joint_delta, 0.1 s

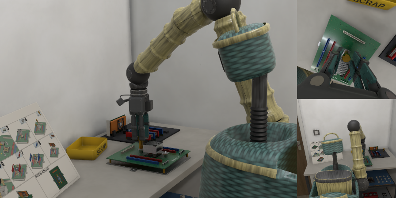R joints 165 -6 -13 113 11 -54 147, 630 -297 102, 0 0 -100, 26 -97 0, 31. Torso joints 404. Base. Camera -400 1155 642, 55 -81 -22, -83 -56 -3

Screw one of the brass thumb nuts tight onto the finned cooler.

R504519516499471503438489 B500500500
